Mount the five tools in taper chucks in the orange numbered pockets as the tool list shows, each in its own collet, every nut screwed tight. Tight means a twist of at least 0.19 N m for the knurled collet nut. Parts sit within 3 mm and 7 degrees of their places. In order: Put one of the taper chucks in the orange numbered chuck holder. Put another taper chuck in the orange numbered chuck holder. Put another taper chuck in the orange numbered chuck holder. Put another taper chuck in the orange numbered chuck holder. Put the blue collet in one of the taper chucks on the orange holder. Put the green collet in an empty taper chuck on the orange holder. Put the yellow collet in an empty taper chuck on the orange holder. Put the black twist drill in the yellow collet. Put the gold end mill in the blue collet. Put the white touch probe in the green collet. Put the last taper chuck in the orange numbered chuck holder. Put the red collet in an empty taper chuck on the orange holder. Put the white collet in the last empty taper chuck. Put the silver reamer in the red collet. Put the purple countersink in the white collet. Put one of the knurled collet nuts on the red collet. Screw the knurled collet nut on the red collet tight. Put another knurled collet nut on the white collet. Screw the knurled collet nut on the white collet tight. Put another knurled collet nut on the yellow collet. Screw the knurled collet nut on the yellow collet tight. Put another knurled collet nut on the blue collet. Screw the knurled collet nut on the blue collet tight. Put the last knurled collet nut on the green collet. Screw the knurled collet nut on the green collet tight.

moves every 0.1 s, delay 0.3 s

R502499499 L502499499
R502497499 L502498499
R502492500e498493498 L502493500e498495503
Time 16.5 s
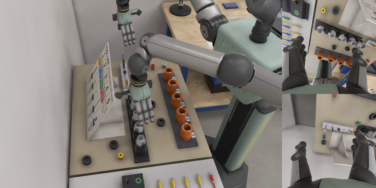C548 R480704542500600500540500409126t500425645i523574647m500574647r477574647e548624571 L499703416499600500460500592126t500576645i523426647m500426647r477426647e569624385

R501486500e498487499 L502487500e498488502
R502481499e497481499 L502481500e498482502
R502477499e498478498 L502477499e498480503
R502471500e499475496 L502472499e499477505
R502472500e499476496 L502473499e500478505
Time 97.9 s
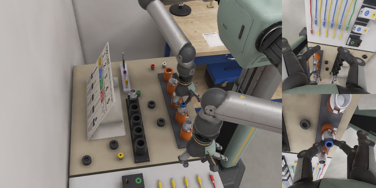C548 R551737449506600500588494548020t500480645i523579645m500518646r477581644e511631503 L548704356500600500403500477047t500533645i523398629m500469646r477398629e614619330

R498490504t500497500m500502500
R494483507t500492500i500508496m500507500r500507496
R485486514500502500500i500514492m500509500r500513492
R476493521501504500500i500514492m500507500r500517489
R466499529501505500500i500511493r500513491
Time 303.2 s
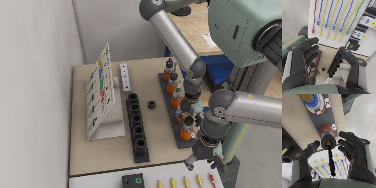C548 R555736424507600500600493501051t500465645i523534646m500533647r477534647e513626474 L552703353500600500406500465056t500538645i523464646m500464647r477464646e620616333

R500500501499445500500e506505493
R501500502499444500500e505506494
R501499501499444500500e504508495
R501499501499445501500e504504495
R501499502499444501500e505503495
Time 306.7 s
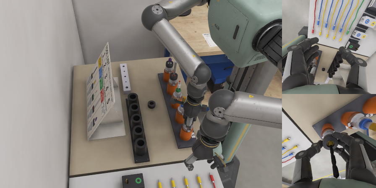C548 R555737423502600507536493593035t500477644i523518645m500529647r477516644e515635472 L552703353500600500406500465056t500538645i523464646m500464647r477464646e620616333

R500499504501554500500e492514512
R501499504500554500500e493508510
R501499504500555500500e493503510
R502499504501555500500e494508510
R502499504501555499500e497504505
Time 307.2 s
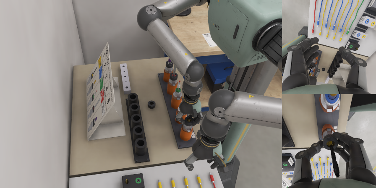C548 R554737424507600502599493515035t500477644i523519645m500529647r477516644e511639477 L552704353500600500406500465056t500538645i523464646m500464647r477464646e620616333

R502499503501555500500e499502502
R503499503501554500500e500500500
R503499503500555500500e501498498
R503499502500556500500e502500497
R503499501501553500500t500514496i500496499m500483496r500497499e504499494
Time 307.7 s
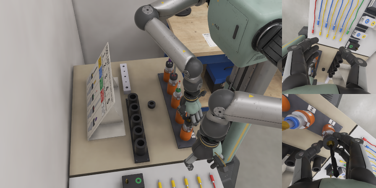C548 R555737425505600495562493422035t500477644i523519645m500529647r477516644e508641481 L552703354500600500406500465056t500538645i523464646m500464647r477464646e620616333

R503499501501542500500t500505499i500499500m500494499r500499500e504499494
R502499501500530500500t500499500i500501500m500501500r500501500
R501499501500516500500
R501499501t500500499i500501500m500501500r500501500
Rt500500499i500502500m500501500r500502500
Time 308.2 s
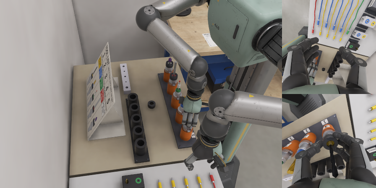C548 R555737425499600493476493403036t500476644i523519645m500530647r477516644e509640479 L552703354500600500406500465056t500538645i523464646m500464647r477464646e620616333

Rt500498500i500504500m500503500r500504500
Rt500493501i500511501m500506500r500512501
R500499501500496500500t500489501i500513501r500516502
R500499499500485500500t500491501i500510501m500503500r500512502
R499499499499471500500t500495500m500500499r500507501
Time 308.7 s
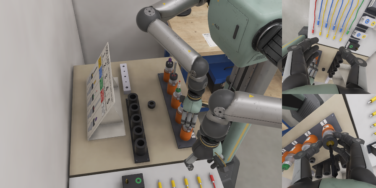C548 R556737425498600493468493406041t500474644i523522645m500532647r477519645e510641479 L552703354500600500406500465056t500538645i523464646m500464647r477464646e620616333

R500499500499458500500m500498499e497486502
R500498501499448500500m500498499
R501499501499445500500
R501499501499445500500m500499500e502484494
R501499501499444500500
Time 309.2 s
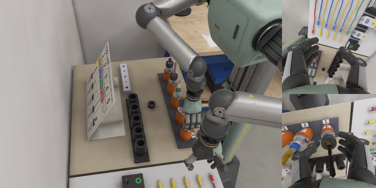C548 R555737424502600493519493402052t500465645i523533646m500535647r477533646e509638479 L552703354500600500406500465056t500538645i523464646m500464647r477464646e620616333

R501499501500445500500
R501500502500444500500e510480488
R501499502499444500500
R501499501499444500500e509490490
R501499501499445500500e507498492
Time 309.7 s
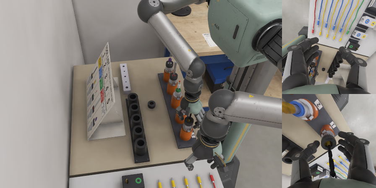C548 R555737424507600499594493468051t500465645i523533646m500534646r477533646e511629476 L552703354500600500406500465056t500538645i523464646m500464647r477464646e620616333

R500500502499445500500e506502493
R500500501499445500500e506506493
R501499501499444500500e505507494
R501499501499445500500e504507495
R501499502499445500500e505505495
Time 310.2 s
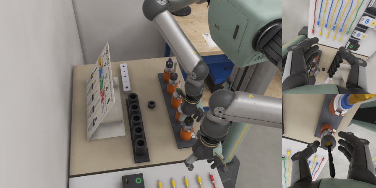C548 R555737424505600505574493567051t500465645i523533646m500534646r477533646e516624471 L552703354500600500406500465056t500538645i523464646m500464647r477464646e620616333

R501499502499444500500e504506496
R501499502499445500500e504501496
R501500501499445500500e504499496
R500500502499444500500e502498498
R500499501499444500500e497505502
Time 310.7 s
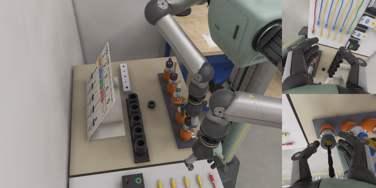C548 R555737424498600507479493597051t500465645i523533646m500534646r477533646e517627469 L552703354500600500406500465056t500538645i523464646m500464647r477464646e620616333

R501499501499445500500e495508504
R501500502499445500500e496506504
R500499502499444500500e495500505
R501499502499449500500t500502500i500498500m500498500r500498500
R502499502499461500500t500506500i500494500m500494500r500494500
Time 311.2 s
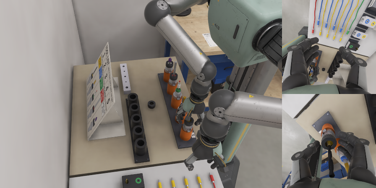C548 R555737424493600502405493529051t500465645i523533646m500534646r477533646e517628469 L552704354500600500406500465056t500538645i523464646m500464647r477464646e620616333

R503499502499473500500t500509500i500491500m500491500r500491500
R502499502500487500500t500511500i500489500m500489500r500489500
R501500502500497500500t500512500i500489500m500496500r500489500
Rt500502500i500501500m500498500r500500499
Rt500508497i500499499m500493498r500499499
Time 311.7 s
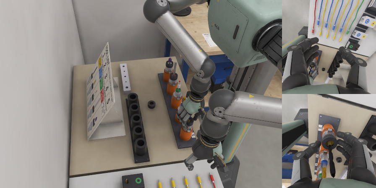C548 R556737424494600496410493457041t500470645i523527646m500529647r477527647e516625470 L552703354500600500406500465056t500538645i523464646m500464647r477464646e620616333

R501500501500504500500t500516493i500496497m500487496r500496497
R501500501500515500500t500519492i500493497m500486496r500493498
R501500500500529500500t500520493i500491498m500483496r500491498
R501500500500543500500t500512497i500496500m500484497r500497500
R500500499501552500500t500513496r500499500
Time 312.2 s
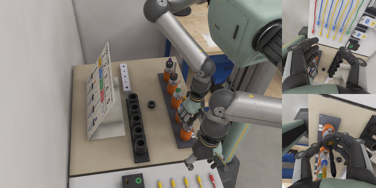C548 R556737424494600497408493461036t500476644i523520645m500529647r477520645e516625470 L552703354500600500406500465056t500538645i523464646m500464647r477464646e620616333

R499500499501555500500t500515495i500496499m500482496r500499500
R499500500501555500500t500518493i500495498m500482495r500497499
R499500500501555500500t500520493i500494498m500481495e501508499
R499500500501555500500
R498500501500556501500m500480495r500496499e499502501
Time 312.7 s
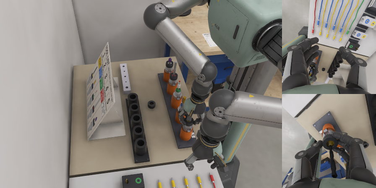C548 R556737423494600504417493556036t500476644i523518645m500529647r477516645e516634470 L552703354500600500406500465056t500538645i523464646m500464647r477464646e620616333

R498500502500555500500i500494499e497500503
R498500502501556500500e497496504
R498500502501556500500
R498500503501555500500e495500505
R499500503501555500500
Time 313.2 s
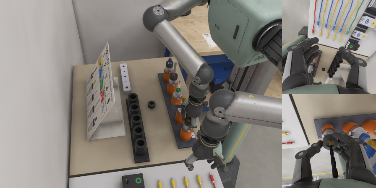C548 R555737423499600507496493600035t500476644i523518645m500529647r477516645e516635471 L552703353500600500406500465056t500538645i523464646m500464647r477464646e620616333

R499500504501555500500
R499500504501556500500e492510511
R500500504501555500500e494502508
R501500504500556500500e493507510
R501500504500556500500i500493497m500479494e493505510
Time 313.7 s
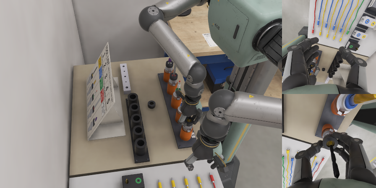C548 R555737423506600504585493552035t500476644i523518645m500529647r477516645e512638475 L552703353500600500406500465056t500538645i523464646m500464647r477464646e620616333

R502499504501555499500e494504509
R502500504501555499500e496511508
R503500503501555500500e498504504
R503499503500555500500e501501499
R503500502500555500500e501506500
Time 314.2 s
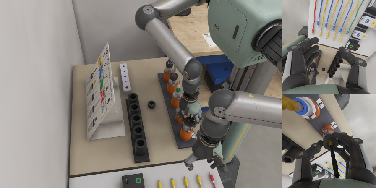C548 R554737424507600497587493452035t500477644i523518645m500529647r477516645e508640480 L552703354500600500406500465056t500538645i523464646m500464647r477464646e620616333

R503499502501554499500e502500497
R503499501501551500500t500514495i500495498m500485496r500497499e504495493
R503500501500540500500t500504499i500499500m500496500r500499500e504493493
R502500501500527500500t500499500i500501500m500501500r500501500e503492494
R501499501500514500500
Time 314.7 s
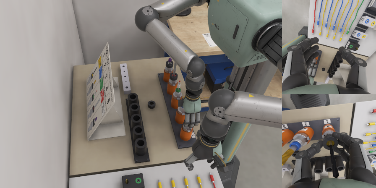C548 R555737425501600493503493400035t500477644i523518645m500529647r477516645e508642481 L552703354500600500406500465056t500538645i523464646m500464647r477464646e620616333

R501499501500505500500i500501500m500501500r500501500
Rt500499500i500502500m500501500r500501500
Rt500497500i500504500m500503500r500504500
Rt500492500i500512501m500506500r500512501
R501499501500496500500t500490500i500513501m500506499r500518501
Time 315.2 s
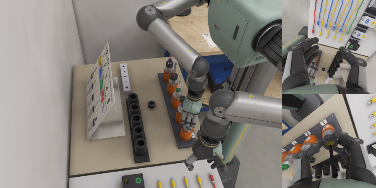C548 R556737425498600493468493405039t500474644i523519645m500531647r477517645e510640478 L552703354500600500406500465056t500538645i523464646m500464647r477464646e620616333

R500499499500484500500t500493500m500504499r500513501
R499499498499471500500m500500499r500507501
R499499500499457500500m500498500
R500499501499448500500m500497500e500484499
R501499501499445500500
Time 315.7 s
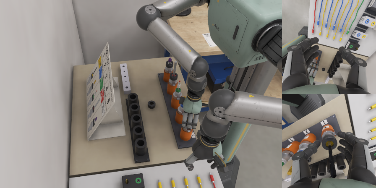C548 R556737424500600493485493401053t500466644i523532646m500537647r477533646e510639478 L552703354500600500406500465056t500538645i523464646m500464647r477464646e620616333

R501499502499445500500
R501499502499444500500e506483493
R501499501499444500500
R501499501499444500500
R501499501499445500500
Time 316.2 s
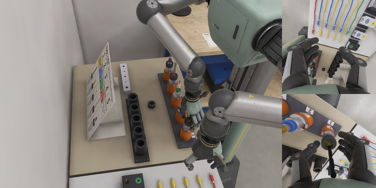C548 R555737424506600496574493433051t500465644i523533646m500534647r477534647e510632478 L552703354500600500406500465056t500538645i523464646m500464647r477464646e620616333

R500499501499445500500e508493491
R500499502499445500500e505503494
R500500502499444500500e505507494
R501500501499444500500e506508493
R501499501499444500500e506504493
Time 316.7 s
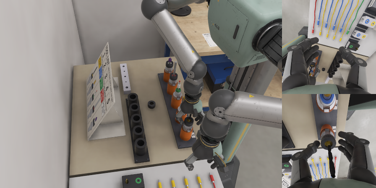C548 R555737424507600503595493531051t500465644i523533646m500534647r477534647e514624472 L552703353500600500406500465056t500538645i523464646m500464647r477464646e620616333

R501499501499445501500e506503493
R501499501499444501500e503506495
R501500502499444500500e505503495
R501500502499444500500e504501496
R501499502499445500500e502503498
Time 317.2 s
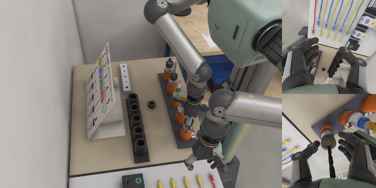C548 R555737424501600507519493598051t500465644i523533646m500534647r477534647e517626469 L552703354500600500406500465056t500538645i523464646m500464647r477464646e620616333

R501499502499445500500e501501499
R500499501499445500500e499503501
R501499501499444500500e495506504
R501500502499444500500e496504504
R500500502499444500500e495502505
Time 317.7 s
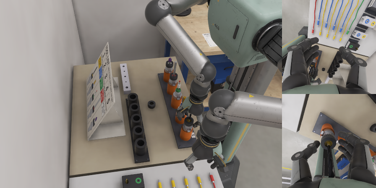C548 R555737424494600504418493556051t500465644i523533646m500534647r477534647e518628468 L552703354500600500406500465056t500538645i523464646m500464647r477464646e620616333

R500499502499448500500t500502500i500498500m500498500r500498500e496503505
R502499502499460500500t500505500i500495500m500494500r500494500
R502499502499474500500t500509500i500491500m500491500r500491500
R502499502500488500500t500511500i500489500m500489500r500489500
Rt500511500i500489500r500488500
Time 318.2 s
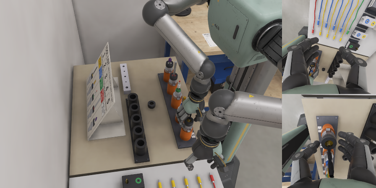C548 R555737424494600497407493465048t500466644i523531646m500532647r477532647e515629471 L552703354500600500406500465056t500538645i523464646m500464647r477464646e620616333

Rt500501500i500501500m500498499r500500499
Rt500508498i500499499m500493498r500499499
R501500501500504500500t500515494i500496498m500487496r500496498
R501500501500514500500t500519492i500493497m500485496r500493497
R502500501500527500500t500520493i500491498m500482496r500490498
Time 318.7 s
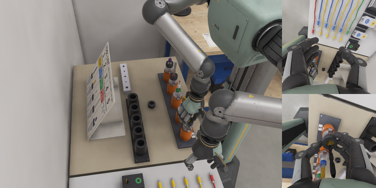C548 R556737424494600497411493455038t500474645i523523646m500529647r477523646e515627471 L552703354500600500406500465056t500538645i523464646m500464647r477464646e620616333

R501500500500540500500m500480495
R500500499501548500500t500519493i500492498r500495499
R500500499501551500500
R500500500500552500500i500494498r500497499e502510498
R499500500500552500500e502504497
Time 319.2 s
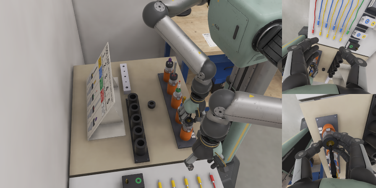C548 R556737424493600499400493502036t500476644i523519645m500529647r477516645e516631471 L552703354500600500406500465056t500538645i523464646m500464647r477464646e620616333

R499500500501552500500
R499499501501552500500e501501498
R498500501501552500500
R498500501501552500500e498501502
R498500502500552500500e496499504
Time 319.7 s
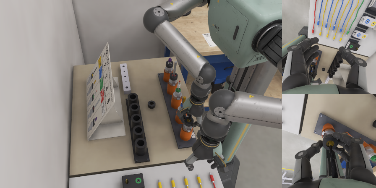C548 R556737423496600506446493584036t500476644i523518645m500529647r477516645e516636470 L552703354500600500406500465056t500538645i523464646m500464647r477464646e620617333

R498500502500552501500e496496505
R498500503501552500500
R499500503501551500500
R499500504501552500500e494505507
R499500504501552500500e494500507
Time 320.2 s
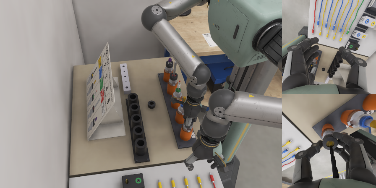C548 R555737423502600506541493591036t500476644i523518645m500529647r477516645e515636472 L552703354500600500406500465056t500538645i523464646m500464647r477464646e620616333

R500499504501552500500e492509512
R500499504501552500500e494506509
R501500504501548500500e496501506
R501499503500537500500e496503506
R501499503500526500500
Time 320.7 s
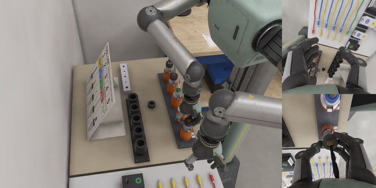C548 R554737424507600502599493515035t500476644i523518645m500529647r477516645e510640477 L552703353500600500406500465056t500538645i523464646m500464647r477464646e620616333

R501499503500518500500
R501499502500514499500
R501499502500512499500
R502499502500511500500e500494499
R502499502500511500500e502489495
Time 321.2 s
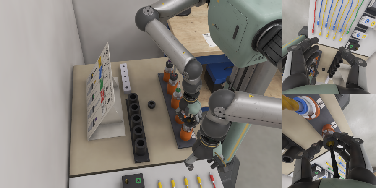C548 R554738424506600498591493460035t500476644i523518645m500530647r477516645e508642481 L552703353500600500406500465056t500538645i523464646m500464647r477464646e620616333

R502499502500511500500m500479494r500495498
R502499502500512500500
R502499502500511500500
R502499502500508500500
R502499502500506499500
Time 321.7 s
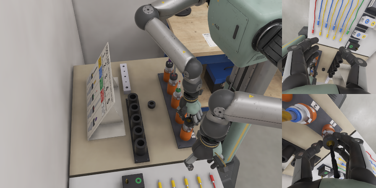C548 R554738424506600496581493441036t500476644i523518645m500530647r477517645e508640481 L552703353500600500406500465056t500538645i523464646m500464647r477464646e620616333

R502499502500505499500
R502499502500505500500
R502499502500505500500
R502499502500504500500
R502499501500505500500
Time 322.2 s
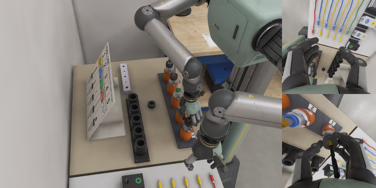C548 R554738424506600496573493432036t500476644i523518645m500530647r477516644e508642481 L552703354500600500406500465056t500538645i523464646m500464647r477464646e620616333

R501499501500505500500
R501499501500504500500
R501499501500504500500
R501499501500505500500i500497499
R501499501500506500500
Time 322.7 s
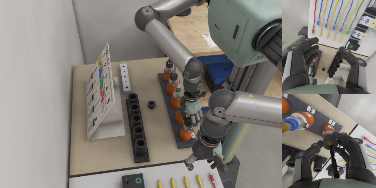C548 R555738425505600496567493426035t500476644i523517645m500529647r477517644e508642481 L552703354500600500406500465056t500538645i523464646m500464647r477464646e620616333

R501499501500508500500
R501499501500510500500
R501499501499509500500e499498501
R501499501499506500500
R501499501500505500500e501494497
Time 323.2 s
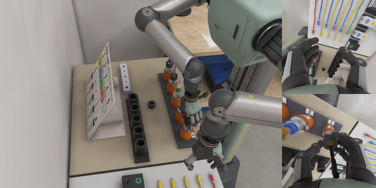C548 R555738425504600495559494420035t500477644i523516644m500529647r477517644e508643481 L552703354500600500406500465056t500538645i523464646m500464647r477464646e620616333

R501499501500505499500t500518494i500499500e501493497
R501499501500500500500e500500500
hold
hold
hold
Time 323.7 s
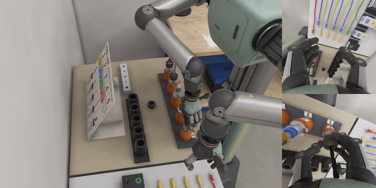C548 R555738425504600495552493415035t500477644i523515644m500529647r477517645e508641481 L552703354500600500406500465056t500538645i523464646m500464647r477464646e620616333

hold
R501499501500503500500
R501499501500505500500
R501499501500505500500
R501499501499504500500
R501500501499503500500
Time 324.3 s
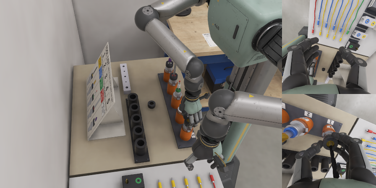C548 R555737425504600495552494415035t500477644i523515645m500529647r477517645e508642481 L552703354500600500406500465056t500538645i523464646m500464647r477464646e620616333

hold
Ri500501501m500479494r500494498
hold
Rt500514495i500501500m500484495r500495498
R501499501t500505499i500499500m500494499r500498500
R501498501t500499500i500499499m500501500r500501500
Ri500500499
Ri500501500m500501500r500501500
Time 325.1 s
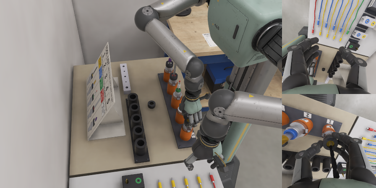C548 R555737425504600494548493413035t500476644i523516645m500529647r477517645e508642481 L552703354500600500406500465056t500538645i523464646m500464647r477464646e620616333

Rt500500499i500502500m500501500r500501500
Rt500498500i500504500m500503500r500503500
Rt500493500i500512501m500506500r500511501
R500497502t500488500i500519501m500508499r500517501
R500488502i500518501e500484497
R500476501t500493501i500510501r500509501e500473496
